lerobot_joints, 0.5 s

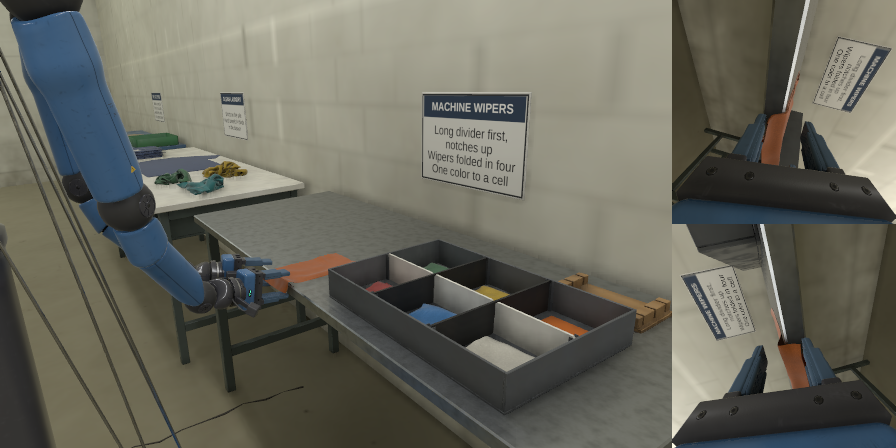R joints -42 9 31 -133 -50 63, 501 -5 7, 98 13 -15, -15 0 -99, 50. L joints -22 -2 46 -162 -39 79, 498 97 6, 97 -18 -15, 16 0 99, 50. Torso joints 815. Base. Camera 59 -1094 512, 47 84 -29, 87 -50 -5
{"right_j1.pos": -41.8, "right_j2.pos": 9.4, "right_j3.pos": 30.9, "right_j4.pos": -133.2, "right_j5.pos": -49.8, "right_j6.pos": 62.6, "right_grip.pos": 53, "left_j1.pos": -21.5, "left_j2.pos": -2.0, "left_j3.pos": 45.7, "left_j4.pos": -162.2, "left_j5.pos": -38.8, "left_j6.pos": 79.5, "left_grip.pos": 53, "t1.pos": 815.2, "forward.pos": 0.0, "left.pos": 0.0, "turn_left.pos": 0.0}

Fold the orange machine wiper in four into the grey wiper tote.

{"right_j1.pos": -42.3, "right_j2.pos": 8.5, "right_j3.pos": 32.6, "right_j4.pos": -133.0, "right_j5.pos": -50.8, "right_j6.pos": 61.7, "right_grip.pos": 53, "left_j1.pos": -21.8, "left_j2.pos": -2.6, "left_j3.pos": 46.5, "left_j4.pos": -162.1, "left_j5.pos": -40.4, "left_j6.pos": 79.2, "left_grip.pos": 53, "t1.pos": 815.2, "forward.pos": 0.1, "left.pos": -0.1, "turn_left.pos": 0.0}
